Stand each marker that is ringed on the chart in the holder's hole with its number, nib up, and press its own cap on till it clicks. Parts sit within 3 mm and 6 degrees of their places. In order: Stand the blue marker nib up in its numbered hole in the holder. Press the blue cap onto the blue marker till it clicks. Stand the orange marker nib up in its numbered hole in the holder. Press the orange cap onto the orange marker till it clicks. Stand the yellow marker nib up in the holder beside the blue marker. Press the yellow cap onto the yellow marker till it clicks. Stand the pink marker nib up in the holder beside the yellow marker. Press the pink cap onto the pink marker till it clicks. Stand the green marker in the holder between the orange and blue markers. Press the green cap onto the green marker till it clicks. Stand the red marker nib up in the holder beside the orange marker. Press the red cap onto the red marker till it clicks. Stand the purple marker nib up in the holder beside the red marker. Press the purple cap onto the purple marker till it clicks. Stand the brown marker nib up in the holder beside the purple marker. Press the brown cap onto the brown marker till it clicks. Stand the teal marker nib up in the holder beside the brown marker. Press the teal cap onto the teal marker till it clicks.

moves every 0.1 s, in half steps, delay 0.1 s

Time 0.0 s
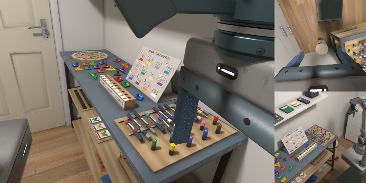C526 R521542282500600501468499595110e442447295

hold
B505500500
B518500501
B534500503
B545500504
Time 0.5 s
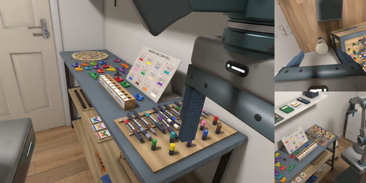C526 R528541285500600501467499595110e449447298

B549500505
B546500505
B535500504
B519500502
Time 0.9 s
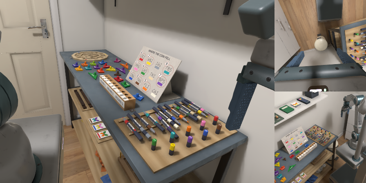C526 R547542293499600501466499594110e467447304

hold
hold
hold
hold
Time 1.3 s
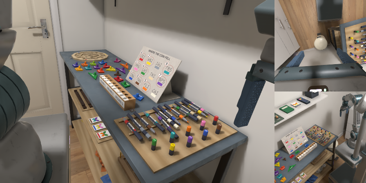C526 R547542293500600501466499594110e468447305

hold
R499500503500500500460
R497508520499504503460
R496518544499510504460
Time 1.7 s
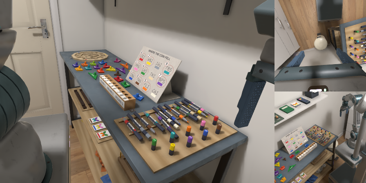C526 R547542295499600501467499594077e468447305

R493526566497520510460
R489532578496530514460
R487534585497534516480
R487534585499534515500
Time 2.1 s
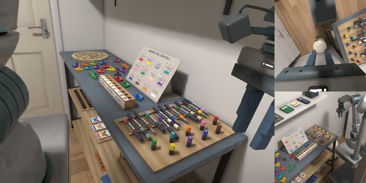C526 R545549311490599499486499599018e473448310

R487534585499534515500
R488534587500534517500
R489534589502534516500
R489534589503534516500
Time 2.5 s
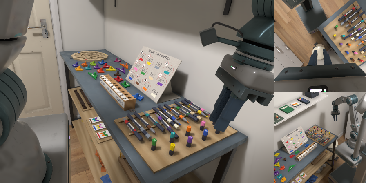C526 R542556330478597503512500599018e481452316

R488532587505534515500
R488532587506534517500
R488532587506534517500
R491532588507534514500
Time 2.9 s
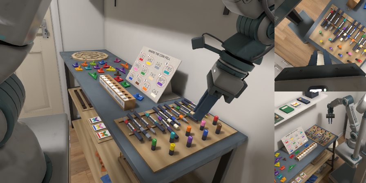C526 R540563349467594513537500593018e489457323

R491532590509534514500
R491532590509536514500
R491534590511534513500
R489532591511534513500
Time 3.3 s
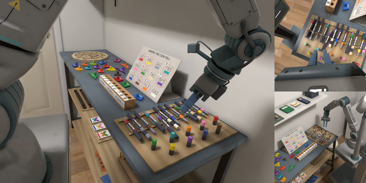C526 R538570368463589528560500580018e495462329

R491532590512534511500
R493532589514534510500
R494534587514534510500
R496538584514534510500
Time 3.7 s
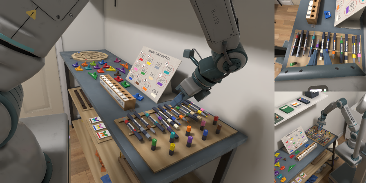C526 R536578388464582544578500562018e500468333

R497542569513530506500
R498544547510524505500
R500538523507514502500
R501528508
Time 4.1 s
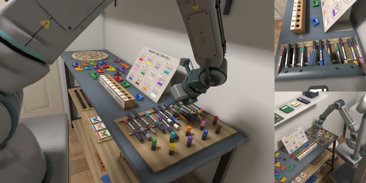C526 R535587399469577556588500548018e505473336

R501514502502502499500
R500506500
hold
hold
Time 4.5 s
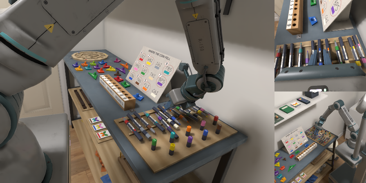C526 R535589399470577557588500547018e507475336

hold
R499516503
R499530503502502499500
R499532503
R500524500
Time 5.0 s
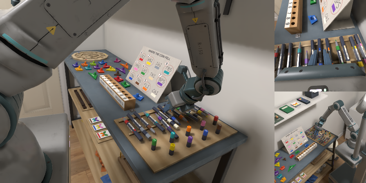C526 R535593400471576557589499546018e509477336

R500518500
R500512500
hold
hold
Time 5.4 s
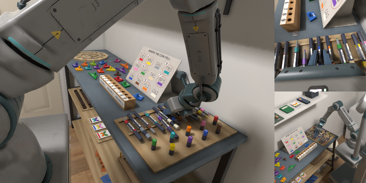C526 R535596400471576558589499546018e511479337

R500500500500500500481
hold
hold
hold
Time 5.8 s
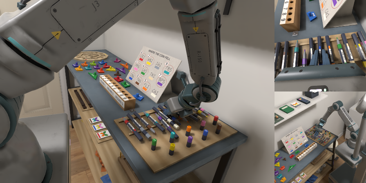C526 R535596400471576558589499546012e511479337

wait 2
R500476500
R498454501497498499500
R483444512487490494500
R465450527478484486500
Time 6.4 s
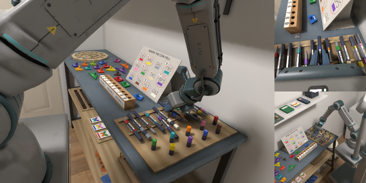C526 R534589400471579554587499549012e505474338

R456460537473482482500
R454468537473480482500
R454474539473480482500
R453478540474482480500
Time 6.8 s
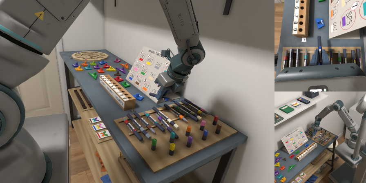C526 R524581409475591533579500561012e489467348

R453478540475482477500
R453480540475480477500
R453482542475480477500
R454484544477480476500
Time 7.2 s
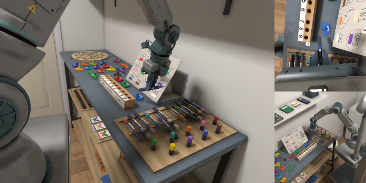C526 R513577417488599512569499572012e474465358

R454484544479480476500
R454482544480482473500
R454482544480482473500
R454482544482480472500
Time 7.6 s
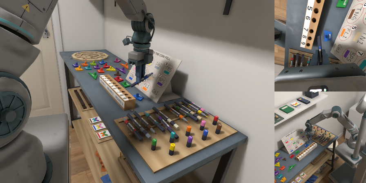C526 R503574427507600496558499581012e460467366

R456482545482480472500
R455482546484480472500
R455484546486482471500
R455482546485482469500
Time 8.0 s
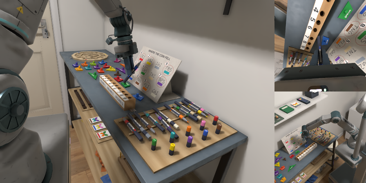C526 R493570437529595486545499589012e446472373

R453482548485480469500
R454482550487480469500
R454484550489480470500
R453486548491480469500
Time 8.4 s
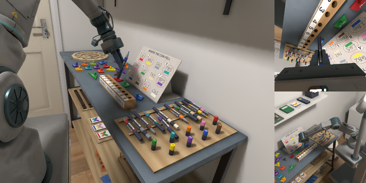C526 R483566447552584484531499595012e433480379

R453494548491480467500
R456504549493482468500
R462516543495484472500
R470524534496486478500
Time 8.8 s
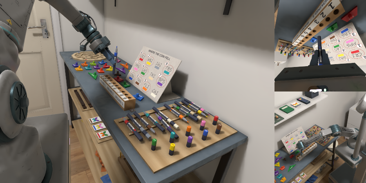C526 R474567457571569487518499598012e421491385

R478524522497490486500
R488518513500496494500
R496510506
R499506503
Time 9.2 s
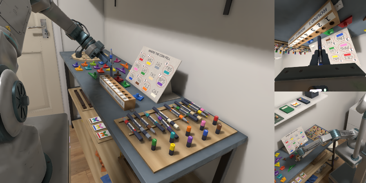C526 R471571461576564490514499599012e417497387

R500502500500500500500
hold
hold
hold
R500508494498500501500
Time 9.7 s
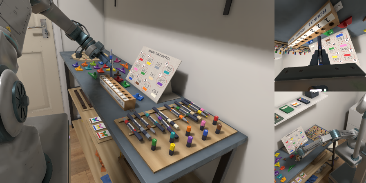C526 R471571461576564490514499599012e417497387

R502514489497498499500
R502514493
R501510497
R500508500
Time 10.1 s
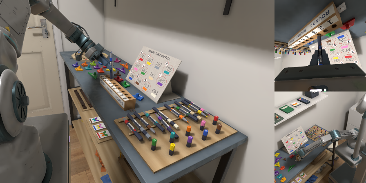C526 R471574460577564490513500599012e416497387

R500508500
R500510500
R499516498
R499522498
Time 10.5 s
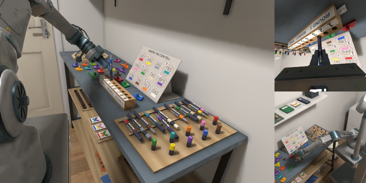C526 R471576460576564490513500599012e416499388

R502530499
R500532500
R500530500
R500526500
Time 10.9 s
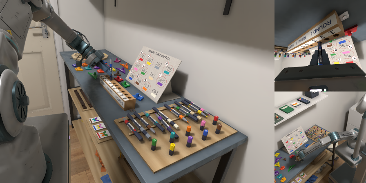C526 R471583459577564490513500599012e416502389

R502518499
R502508499
hold
hold
R500500500500500500510
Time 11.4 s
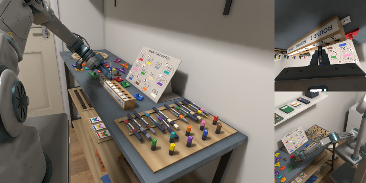C526 R471585459576564490513500599012e416504390

R500500500500500500509
hold
hold
R496494499
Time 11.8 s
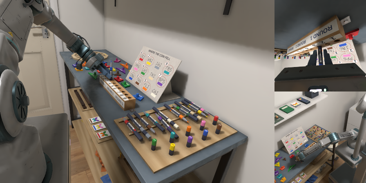C526 R471585460576564490513500599021e416504390

R485482501
R473466503
R459450504
R461454505
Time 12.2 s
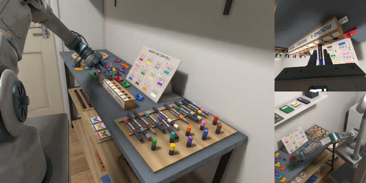C526 R467580460576564490513500599021e414501388

R480476503
hold
R502500499
R502500499
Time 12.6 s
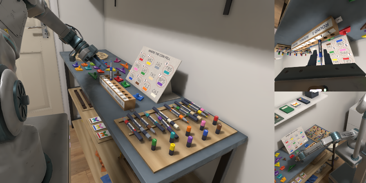C526 R463576461576564490513500599021e413500387

R502500489501500502505
R503502467501498504500
R509502440500494506500
R515502416500490513500
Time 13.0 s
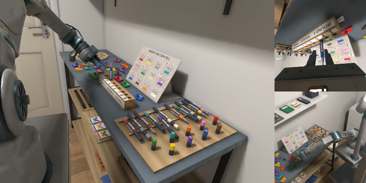C526 R464576456575565491512500599026e412493383

R524504405502488518500
R533504401500488519500
R538506404500488519500
R544506408500488519500
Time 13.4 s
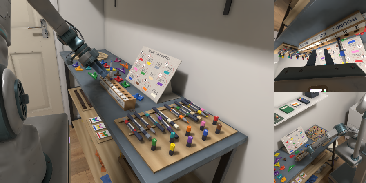C526 R469577436567574498503500600026e415474370

R551506410498486520500
R559506414498486518500
R563506419498488518500
R564504422498488518500
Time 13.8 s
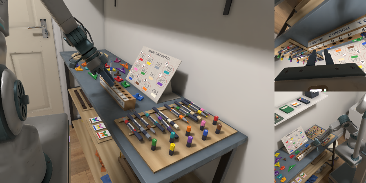C526 R481578417557582505492500600026e426462360

R569504425498488518500
R572504426496488518500
R575504429496486518500
R577504430496486518500
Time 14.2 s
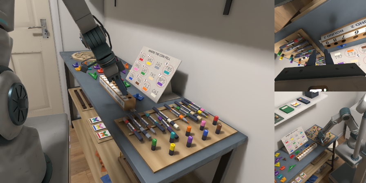C526 R496579401544589508483500598026e443455351

R577504430496488518500
R578502432495488517500e583490458
R581502435495486517500e578496462
R583504439493486517500e577502465
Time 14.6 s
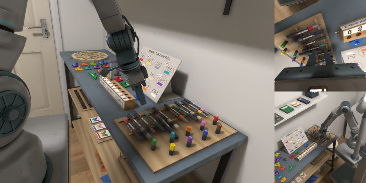C526 R513580386531595509473500596026e461453342

R588502442493486517500e579508466
R589502445493486517500
R592502453493486517500
R597504462493486517500
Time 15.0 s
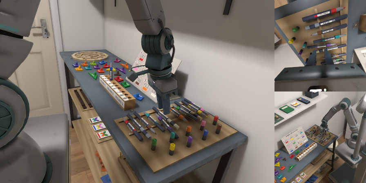C526 R531580375518598507463500593026e478455335

R599506467493486515500
R599510474491486516500
R588516480492488513500
R571526484493492511500
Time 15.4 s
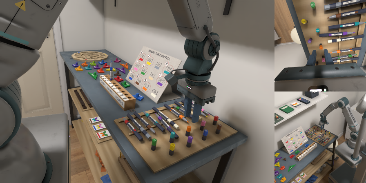C526 R553582369505600503454500589026e496465334

R547528488496494508500
R525526493
R510518499
R502510499
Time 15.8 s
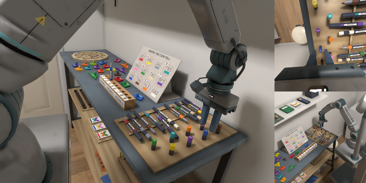C526 R561588367500600501451499587026e503471334

hold
R500500500
R500498500498500501500
R500500500
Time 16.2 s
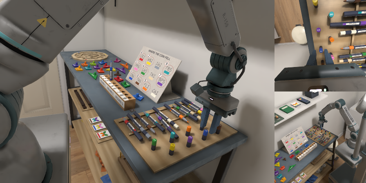C526 R561588367500600501451499587026e503471335

hold
R500506500
R499518503
R499526504503500501500
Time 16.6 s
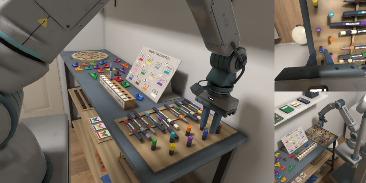C526 R561589367500600500451500587026e504472335

R499526503
R500520500
R500514500
R501508502
